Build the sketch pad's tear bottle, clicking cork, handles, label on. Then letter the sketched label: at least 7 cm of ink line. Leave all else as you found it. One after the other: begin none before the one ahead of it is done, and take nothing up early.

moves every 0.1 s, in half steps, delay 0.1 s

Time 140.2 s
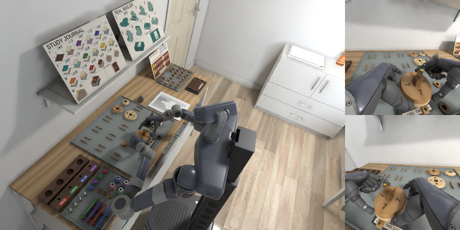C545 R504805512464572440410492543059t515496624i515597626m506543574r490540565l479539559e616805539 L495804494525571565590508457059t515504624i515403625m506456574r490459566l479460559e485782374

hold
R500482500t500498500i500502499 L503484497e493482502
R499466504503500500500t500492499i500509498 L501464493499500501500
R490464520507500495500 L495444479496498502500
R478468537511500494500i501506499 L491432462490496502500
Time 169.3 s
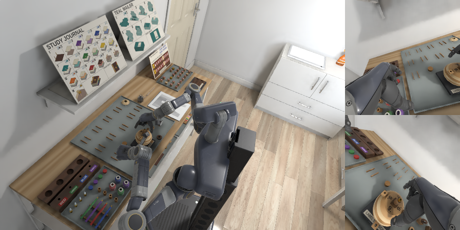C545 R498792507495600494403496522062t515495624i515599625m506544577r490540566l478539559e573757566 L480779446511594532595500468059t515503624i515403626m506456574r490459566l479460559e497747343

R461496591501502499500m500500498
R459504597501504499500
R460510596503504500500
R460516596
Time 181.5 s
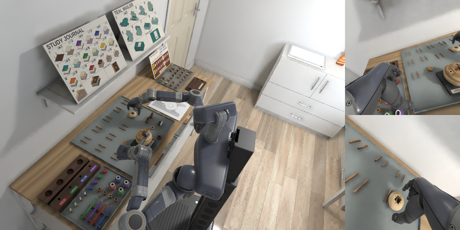C545 R477816566499600500411499546047t515504625i515589626m506544575r490540566l478539560e580769566 L480779446511594532595500468059t515503624i515403626m506456574r490459566l479460559e497747343

hold
hold
hold
R503510497503502500500
R503522497
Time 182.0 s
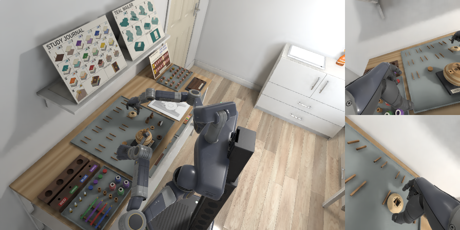C545 R476816567499600500411499546047t515504625i515589626m506544575r490540566l478539560e579769566 L480779446511594532595500468059t515503624i515403626m506456574r490459566l479460559e497747343

R501526499e499506499
R503526500
R503522500
R501516499
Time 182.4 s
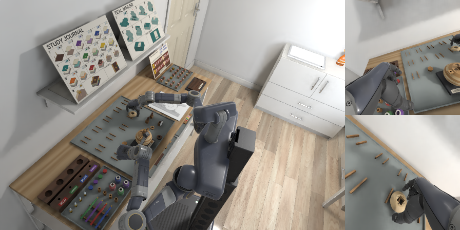C545 R476822567499600501411499546047t515504625i515589626m506544575r490540566l478539560e579771566 L480779446511594532595500468059t515503624i515403626m506456574r490459566l479460559e497747343

hold
R501502499
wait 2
R501500499t500501500i500498500
Rt500504500i500496500m500500497r500500498l501500498
Ri500496500r500500497l501500497
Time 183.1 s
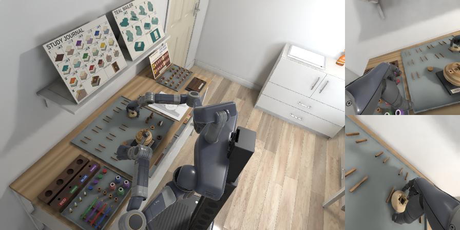C545 R476824567499600501411499546047t515504625i515588626m506544575r490540566l478539560e579772565 L480779446511594532595500468059t515503624i515403626m506456574r490459566l479460559e497747343

Ri500496500m500500497
Rt500501500i500502500m500500502r500500501l500500501
hold
Rt500503500i500496500
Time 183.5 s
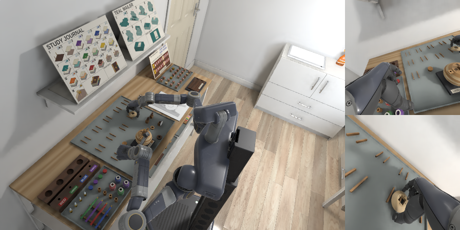C545 R476824567499600501411499546045t515505624i515586626m506544573r490540564l479539558e579772565 L480779446511594532595500468059t515503624i515403626m506456574r490459566l479460559e497747343

Rt500504500i500496500l500500501
Ri500496500r500500501
Rt500504500i499495500
Rt500504500
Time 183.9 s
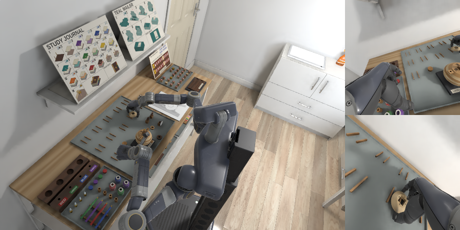C545 R476824567499600501411499546042t515506624i515583626m506544574r490540566l479539559e579772565 L480779446511594532595500468059t515503624i515403626m506456574r490459566l479460559e497747343

Rt500505500i500495500
Rt501502500i501498500
Rt501504500i501497499m500500497r500500498l500500498
Rt500505500i500496499r500500497
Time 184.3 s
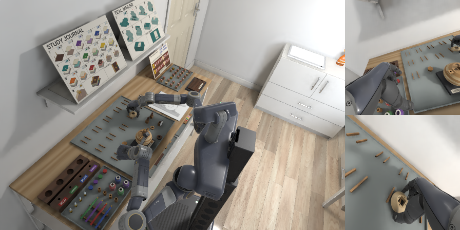C545 R476824567499600501411499546040t515506624i515580626m506544574r490540566l479539560e579772565 L480779446511594532595500468059t515503624i515403626m506456574r490459566l479460559e497747343

Rm500500497l501500497
Ri500496500m500500497r500500497
Rm500500497l500501498
Rr500501498
R501496499
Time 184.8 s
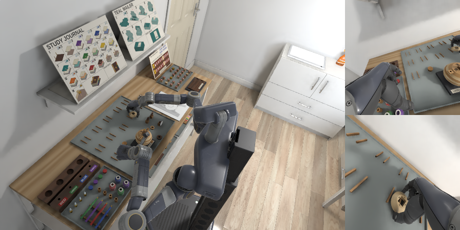C545 R476824567499600501411499546040t515506624i515580625m506544570r490540562l479539556e579772565 L480779446511594532595500468059t515503624i515403626m506456574r490459566l479460559e497747343

R503482497
R505462488
R514446467500496500500
R522436442500490500500e507466507
